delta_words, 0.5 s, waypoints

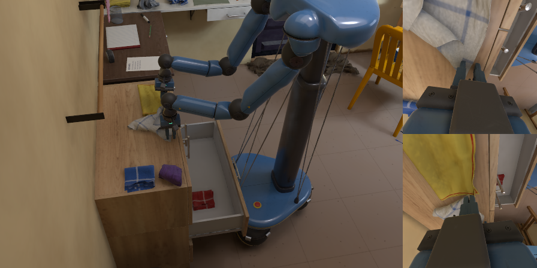R -189 1258 1501, -10 98 -19, 98 13 15, 2. L -140 1311 1301, -1 100 -1, 98 2 17, 21. Base. Camera 2124, 1 71 71, 100 -1 0

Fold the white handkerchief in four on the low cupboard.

R left 1 tipaway 0 open 3 L left 6 down 3 near 2 tipright 1 close 13 B500500500
